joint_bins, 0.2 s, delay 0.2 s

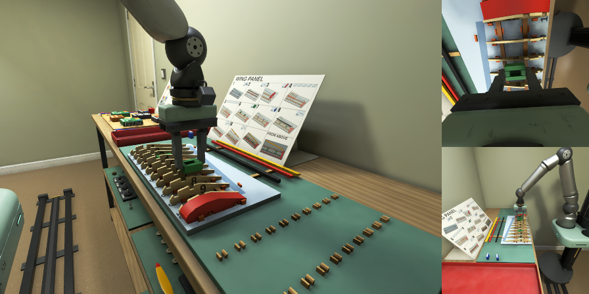R joints 7 16 5 119 -2 44 89, 461 -19 79, 0 0 -100, -100 0 0, 43. Torso joints 489. Camera 265 -420 250, 54 78 -30, 82 -57 1

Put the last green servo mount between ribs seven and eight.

128 130 128 129 128 126 128 76 128
